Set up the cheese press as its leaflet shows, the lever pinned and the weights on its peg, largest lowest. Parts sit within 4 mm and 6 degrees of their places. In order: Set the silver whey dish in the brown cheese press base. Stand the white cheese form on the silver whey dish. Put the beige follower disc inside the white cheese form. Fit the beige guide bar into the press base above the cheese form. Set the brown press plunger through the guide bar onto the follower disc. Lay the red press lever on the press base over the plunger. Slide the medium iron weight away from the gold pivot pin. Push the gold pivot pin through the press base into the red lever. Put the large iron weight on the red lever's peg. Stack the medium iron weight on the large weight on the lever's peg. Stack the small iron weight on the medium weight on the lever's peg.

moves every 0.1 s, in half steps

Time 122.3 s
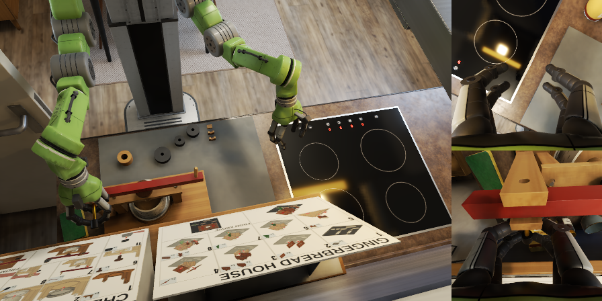C566 R434710291507593463598500518000t518494645i518503644m482516645r482485645e415681384 L576726359526590465419500441061t518539647i518462647m482461647r482538647e518701439

hold
hold
Rt500510495i500486492m500482493r500517493
Rt500499500i500499500m500499500r500501500
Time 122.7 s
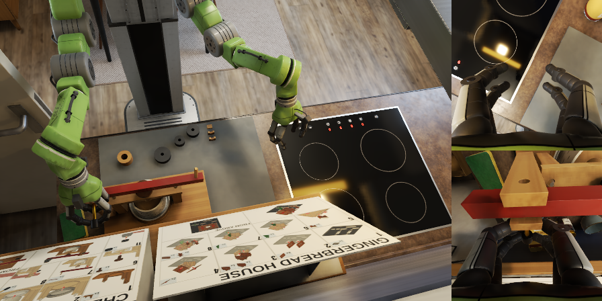C566 R434710291507593464598500518000t518494645i518504644m482516646r482485646e415681384 L576726359526590465419500441061t518539647i518462647m482461647r482538647e518701439

Ri500501500m500501500r500499500
Rt500498500i500502500m500501500r500499500
Rt500498500i500502500m500501500r500499500
Rt500498500i500502500m500502500r500498500
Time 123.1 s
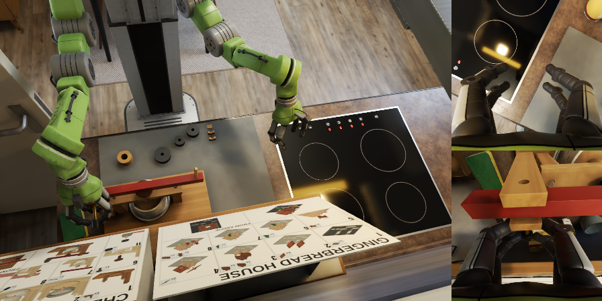C566 R434710291507593464598500518000t518491645i518507645m482518646r482482646e415681384 L576726359526590465419500441061t518539647i518462647m482461647r482538647e518701439

Rt500487501i500514501m500509500r500492500
Rt500483501i500520501m500509500r500490500
Rt500487501i500516501m500506500r500493500
Rt500495500i500508500m500501500r500498500
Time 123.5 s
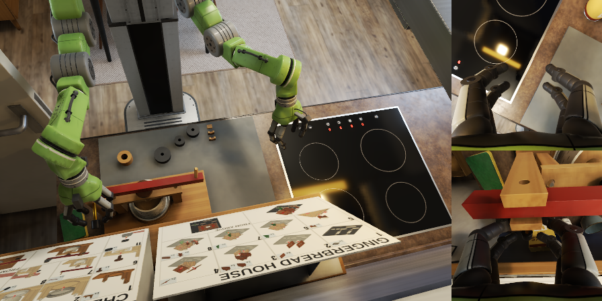C566 R434709291507593464598500518032t518475646i518524646m482526646r482474646e415681384 L576726359526590465419500441061t518539647i518462647m482461647r482538647e518701439

Ri500501500m500498500r500502500
Rt500501500
hold
Ri500500501
hold
R498498500496500500500
